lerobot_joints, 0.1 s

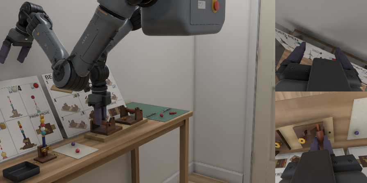R joints 78 -5 -120 83 -60 -9 -5, 364 58 69, 0 0 -100, -7 100 0, 18. L joints 29 13 -11 104 6 -104 16, 614 291 344, 48 21 -85, 26 -96 -8, 94. Torso joints 625. Base. Camera -584 1007 464, 61 -77 -20, -79 -61 -2
{"right_j1.pos": 77.7, "right_j2.pos": -5.4, "right_j3.pos": -119.9, "right_j4.pos": 83.0, "right_j5.pos": -60.2, "right_j6.pos": -9.0, "right_j7.pos": -4.6, "right_grip.pos": 19, "left_j1.pos": 29.2, "left_j2.pos": 13.4, "left_j3.pos": -10.7, "left_j4.pos": 104.4, "left_j5.pos": 5.7, "left_j6.pos": -104.0, "left_j7.pos": 16.1, "left_grip.pos": 100, "t1.pos": 625.1, "forward.pos": 0.0, "left.pos": 0.0, "turn_left.pos": 0.0}

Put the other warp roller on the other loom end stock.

{"right_j1.pos": 77.0, "right_j2.pos": -5.7, "right_j3.pos": -120.4, "right_j4.pos": 82.1, "right_j5.pos": -59.6, "right_j6.pos": -9.2, "right_j7.pos": -5.2, "right_grip.pos": 0, "left_j1.pos": 29.2, "left_j2.pos": 13.4, "left_j3.pos": -10.7, "left_j4.pos": 104.4, "left_j5.pos": 5.7, "left_j6.pos": -104.0, "left_j7.pos": 16.1, "left_grip.pos": 100, "t1.pos": 625.2, "forward.pos": 0.1, "left.pos": 0.0, "turn_left.pos": 0.0}
